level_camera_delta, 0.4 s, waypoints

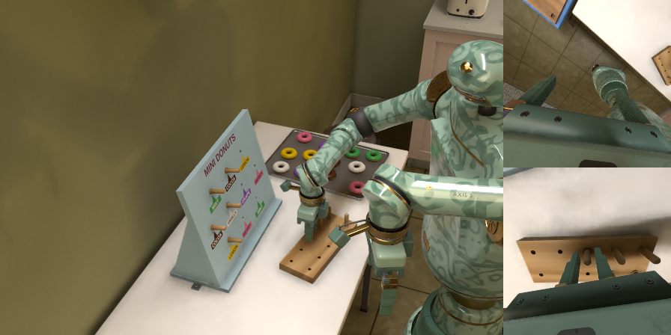R 125 1230 1337, 0 100 1, 38 -1 92, 28. L 198 845 781, 0 100 0, -1 0 100, 110. Base. Camera 1279, -2 60 80, 100 4 0

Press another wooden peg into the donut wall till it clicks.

R500508501500500500500 L500500500 B500500500
